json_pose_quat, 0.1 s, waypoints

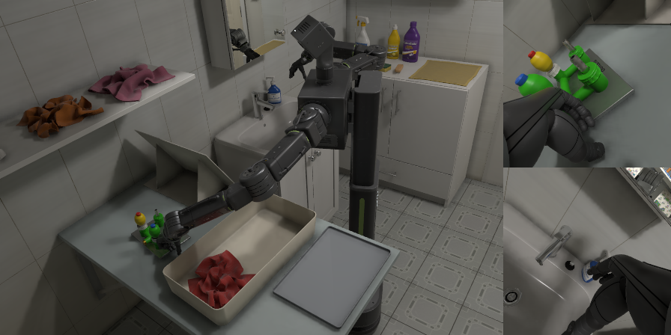R 268 -535 208, 1 0 -100, 90 -43 0, 81, tips 13 -10 103, 18 89 104, 3 90 105, -11 90 102, -24 88 86. L 498 559 15, -3 2 -100, -91 42 3, 21, tips 12 -14 104, 18 -47 101, 5 -48 99, -8 -33 55, -18 -33 50. Base. Camera -190 1454 1038, 31 -77 -55, -95 -29 -11
{"right": {"position": [0.268, -0.535, 0.208], "rotation": [0.001, 0.847, 0.532, 0.002], "gripper": 0.081, "thumb": [0.013, -0.010, 0.103], "index": [0.018, 0.089, 0.104], "middle": [0.003, 0.090, 0.105], "ring": [-0.011, 0.090, 0.102], "little": [-0.024, 0.088, 0.086]}, "left": {"position": [0.498, 0.559, 0.015], "rotation": [0.007, 0.537, -0.844, -0.013], "gripper": 0.021, "thumb": [0.012, -0.014, 0.104], "index": [0.018, -0.047, 0.101], "middle": [0.005, -0.048, 0.099], "ring": [-0.008, -0.033, 0.055], "little": [-0.018, -0.033, 0.050]}, "base": [0.000, 0.000, 0.000]}

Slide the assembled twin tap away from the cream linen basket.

{"right": {"position": [0.270, -0.535, 0.207], "rotation": [-0.001, 0.847, 0.532, 0.001]}, "left": {"position": [0.529, 0.533, 0.011], "rotation": [0.007, 0.542, -0.840, -0.010], "gripper": 0.040, "thumb": [0.013, -0.014, 0.104], "index": [0.020, -0.066, 0.106], "middle": [0.006, -0.069, 0.106], "ring": [-0.008, -0.034, 0.055], "little": [-0.017, -0.033, 0.049]}, "base": [0.000, 0.000, -0.002]}
